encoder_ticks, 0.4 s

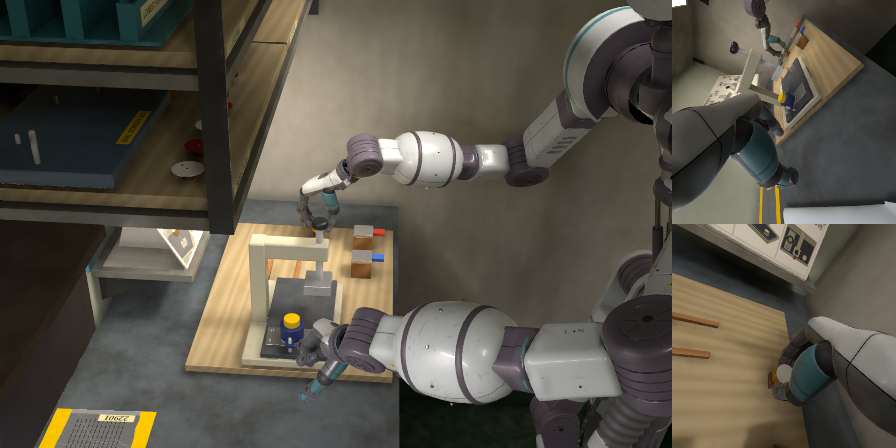R joints 10 39 2 104 13 -75 47, 592 -540 69, 1 0 -100, 78 -63 1, 34, tips 22 29 153, 30 84 154, 6 85 155. L joints 86 50 -102 96 111 -21 -80, 717 135 151, 49 -12 -86, 6 99 -10, 43, tips 21 -15 153, 21 -102 155, 8 -55 93. Torso joints 554. Base. Camera 864 1219 1137, -15 -84 -52, -99 17 2
2157,2493,2072,3230,2197,1197,2582,34,22,29,153,30,84,154,6,85,155,3028,2621,886,3135,3309,1811,1141,43,21,-15,153,21,-102,155,8,-55,93,554,0,0,2048

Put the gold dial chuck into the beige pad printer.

2190,2458,2029,3292,2150,1112,2610,19,23,55,146,30,68,150,7,75,152,3027,2621,886,3135,3309,1811,1141,43,21,-15,153,21,-102,155,8,-55,93,554,0,0,2048
